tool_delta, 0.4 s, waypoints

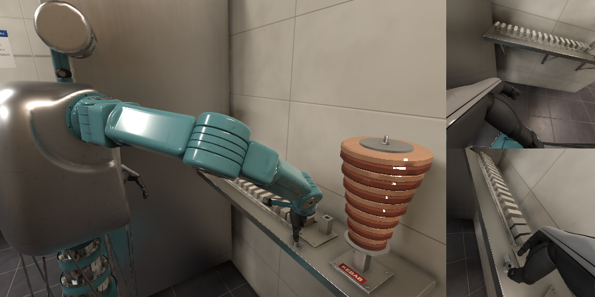R 215 461 595, 0 100 1, 45 0 89, 18, tips 15 24 125, 15 71 126, 7 43 74. L -372 454 837, 32 65 -69, -59 -44 -68, 96, tips 15 12 123, 21 -106 124, 4 -106 125. Base. Camera 509, -1 31 95, 100 2 0

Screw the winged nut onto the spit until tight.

R499500533500500500499t500500500i500500500m500500500 L500500500 B500500500
